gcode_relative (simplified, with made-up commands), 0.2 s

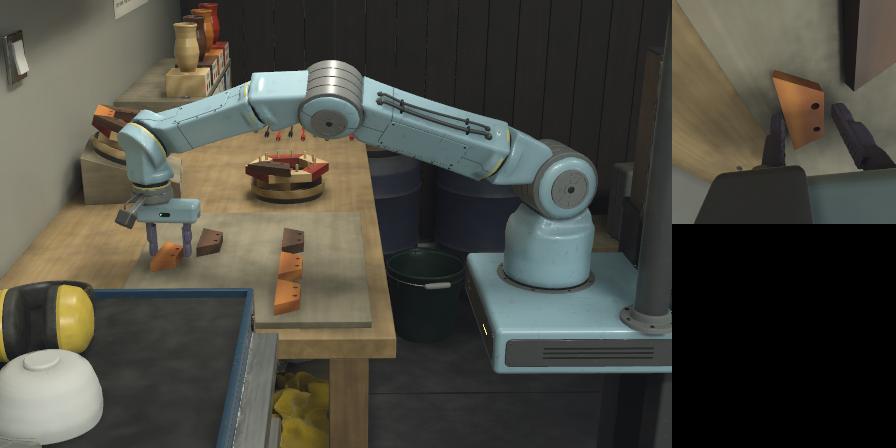R 737 -10 35, -1 0 -100, -100 10 1, 48. Camera 429 1436 603, 0 -94 -34, -100 0 0

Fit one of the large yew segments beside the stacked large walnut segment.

G91 G1 X-1.7 Y0.6 Z-5.2 A0.0 B0.0 C0.0 S7.8
